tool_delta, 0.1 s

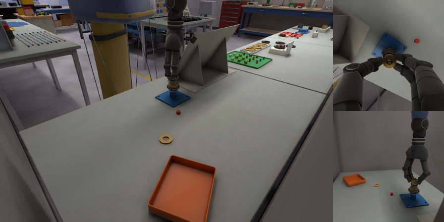R 34 299 750, 0 100 0, -26 0 -96, 25, tips 0 -24 176, 15 24 178, -15 24 178. Base. Camera 425, 0 55 83, 100 0 0

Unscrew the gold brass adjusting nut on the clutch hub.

R498500500500500452485t500512496i500491497m500490497 B500500500
